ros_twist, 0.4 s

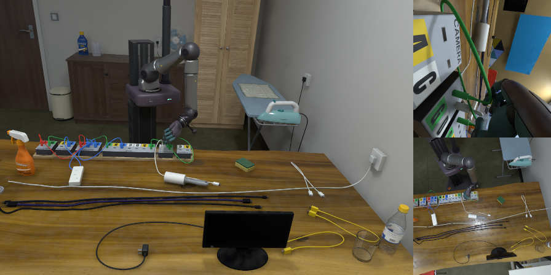R 398 -58 857, -31 -79 -53, 93 -37 1, 13, tips 18 27 107, 17 66 108, 6 43 74, -10 41 64, -22 40 58. Base. Camera 1844 -671 1647, -76 48 -43, 50 86 7

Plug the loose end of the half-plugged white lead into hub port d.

twist: {linear: {x: 0.002, y: 0.004, z: 0.028}, angular: {x: 0.00, y: 0.00, z: 0.00}}
gripper: {position: 0.011}
thumb: {thumb_x: 0.000, thumb_y: 0.003, thumb_z: 0.000}
index: {index_x: 0.000, index_y: 0.000, index_z: 0.000}
middle: {middle_x: 0.000, middle_y: 0.000, middle_z: 0.000}
ring: {ring_x: 0.000, ring_y: 0.000, ring_z: 0.003}
little: {little_x: -0.001, little_y: 0.000, little_z: 0.004}
cmd_vel: {linear: {x: 0.000, y: 0.000}, angular: {z: 0.000}}
